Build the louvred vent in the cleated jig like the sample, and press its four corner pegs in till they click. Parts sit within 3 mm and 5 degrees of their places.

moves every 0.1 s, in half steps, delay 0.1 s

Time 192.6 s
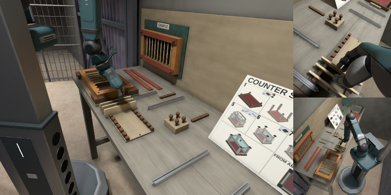C529 R471596427507588547559534427018t515531624i522563625m504564625e444453423

R510510478
R502502490498500500500
hold
hold
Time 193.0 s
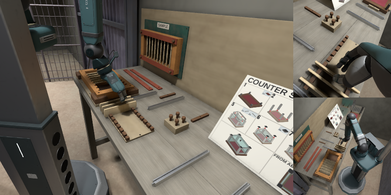C529 R473598423508589546560532427018t515531624i522563625m504564625e445456419

R500518500
R498536500
R498552500
R498556500
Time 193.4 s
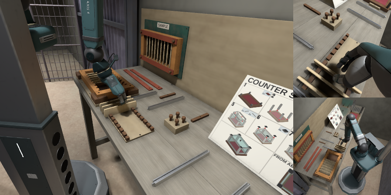C529 R473603423508589546560532426018t515531624i522563625m504564625e447459418

R500546500
R498532500
R498522500
R500518498
